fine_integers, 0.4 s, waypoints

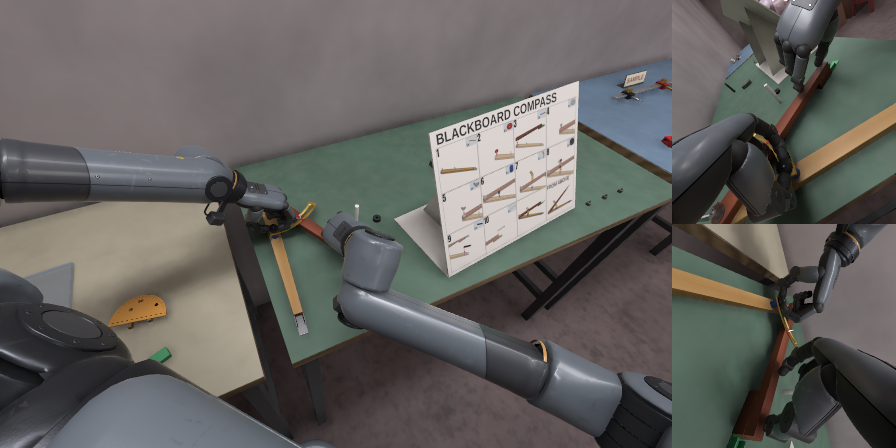R 496 169 49, 53 -13 -84, 36 93 8, 35, tips 17 11 123, 27 83 125, 6 44 75, -13 40 67. L 478 350 33, 1 1 -100, -75 66 0, 5, tips 17 -30 107, 25 -58 109, 6 -45 63, -14 -43 57. Base. Head 25 49. Camera 118 31 571, 60 28 -75, 42 -91 0
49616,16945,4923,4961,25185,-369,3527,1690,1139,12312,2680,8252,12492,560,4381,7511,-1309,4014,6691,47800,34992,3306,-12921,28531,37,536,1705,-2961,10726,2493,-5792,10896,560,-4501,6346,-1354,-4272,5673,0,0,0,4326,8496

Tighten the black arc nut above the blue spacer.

49811,16768,3735,5061,25280,-452,3575,2393,1098,12349,2685,8189,12438,560,4379,7474,-1310,4059,6686,47876,34673,3217,-3826,31164,76,0,1854,-3845,10418,2396,-4908,10458,560,-4475,6403,-1340,-4245,5692,3,2,4,4319,8496
